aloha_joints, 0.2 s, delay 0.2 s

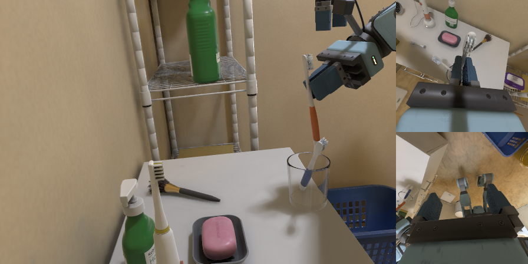R joints 106 2 -86 75 -75 98 -105, 578 98 315, 0 0 -100, 0 -100 0, 94. L joints 128 73 -130 139 41 -112 -64, 442 475 234, 43 76 -48, 87 -50 0, 7. Torso joints 245. Camera 188 1018 378, 68 -65 -34, -71 -69 -11
[2.237, 1.281, -2.270, 2.434, 0.722, -1.961, -1.122, 0.07, 1.850, 0.032, -1.508, 1.307, -1.317, 1.710, -1.839, 1.00, 0.245]

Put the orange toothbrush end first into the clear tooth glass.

[2.098, 1.277, -2.293, 2.430, 0.612, -1.924, -1.042, 0.00, 1.851, 0.032, -1.508, 1.307, -1.317, 1.710, -1.839, 1.00, 0.244]
